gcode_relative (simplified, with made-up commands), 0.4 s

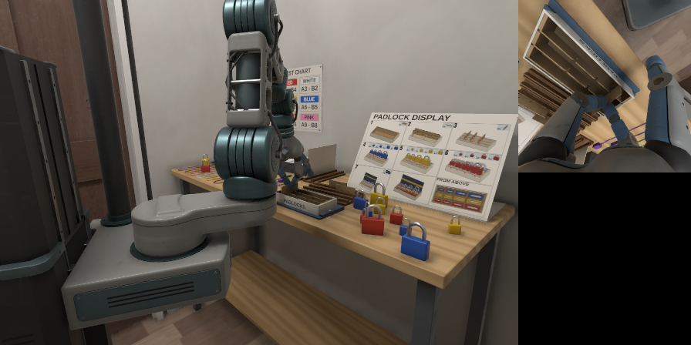R 424 277 882, 15 11 -98, -40 92 4, 0, tips 0 -6 156, 97 0 156, 0 8 157, -97 0 156. Base. Camera 90 -571 1146, 26 94 -24, 96 -27 -4

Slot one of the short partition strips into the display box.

G91 G1 X2.0 Y0.3 Z-9.3 A-0.6 B1.9 C0.0 S0.0
